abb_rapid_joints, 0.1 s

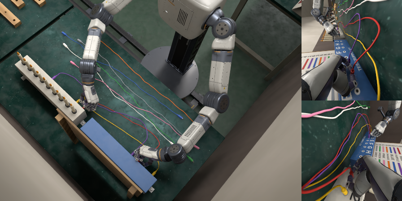R joints 50 19 -51 73 53 -47 -73, 717 -55 48, 72 -9 -69, 0 99 -12, 3, tips 21 34 107, 18 59 108, 7 45 63, -10 43 55, -22 42 51. L joints 45 36 -27 55 92 -59 -125, 729 331 48, 74 -3 -67, 5 100 0, 1, tips 19 -35 105, 20 -58 108, 7 -45 62, -10 -43 55, -22 -42 51. Torso joints 635. Base. Camera 933 434 1490, -31 -18 -93, -68 73 9
T_ROB_R: MoveAbsJ [50.0,19.3,-50.7,73.2,52.6,-46.6,-72.8], vmax, fine, tool0;
T_ROB_R: g_MoveTo 3.4;
T_ROB_R: Set_thumb [20.6,33.7,106.6];
T_ROB_R: Set_index [18.2,58.8,108.1];
T_ROB_R: Set_middle [6.8,45.4,63.0];
T_ROB_R: Set_ring [-10.2,42.9,55.4];
T_ROB_R: Set_little [-22.4,42.1,50.6];
T_ROB_L: MoveAbsJ [45.3,35.6,-26.5,54.8,92.3,-59.2,-125.2], vmax, fine, tool0;
T_ROB_L: g_MoveTo 1.1;
T_ROB_L: Set_thumb [19.3,-35.3,105.4];
T_ROB_L: Set_index [19.8,-57.7,107.7];
T_ROB_L: Set_middle [6.7,-45.0,62.3];
T_ROB_L: Set_ring [-10.0,-43.5,55.4];
T_ROB_L: Set_little [-21.8,-41.6,50.8];
Set_torso [635.5];
Set_base [0.0,0.0,0.0];

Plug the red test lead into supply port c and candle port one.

T_ROB_R: MoveAbsJ [48.8,20.0,-50.9,74.3,51.7,-44.6,-73.5], vmax, fine, tool0;
T_ROB_R: g_MoveTo 5.3;
T_ROB_R: Set_thumb [20.9,32.1,107.2];
T_ROB_R: Set_index [17.6,59.3,107.9];
T_ROB_R: Set_middle [6.9,45.3,63.1];
T_ROB_R: Set_ring [-10.3,43.4,56.0];
T_ROB_R: Set_little [-22.1,42.2,50.8];
T_ROB_L: MoveAbsJ [47.3,34.1,-26.9,51.1,92.1,-59.4,-126.4], vmax, fine, tool0;
T_ROB_L: g_MoveTo 0.0;
T_ROB_L: Set_thumb [19.9,-52.5,95.6];
T_ROB_L: Set_index [21.5,-41.1,97.1];
T_ROB_L: Set_middle [6.6,-45.1,62.9];
T_ROB_L: Set_ring [-10.1,-43.8,55.1];
T_ROB_L: Set_little [-21.1,-40.8,51.6];
